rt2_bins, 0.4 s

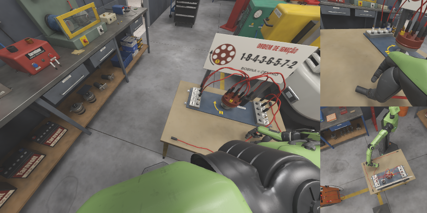R 134 -595 57, -4 39 -92, 99 14 1, 9, tips 15 30 124, 15 64 126, 7 43 74, -10 40 66. Base. Head -18 56. Camera 117 -23 699, 53 -17 -83, -31 -95 0

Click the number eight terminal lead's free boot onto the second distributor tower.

0 127 128 126 126 128 127 226 128 127 129 128 129 128 128 128 128 128 128 128 128 128 128 128 128
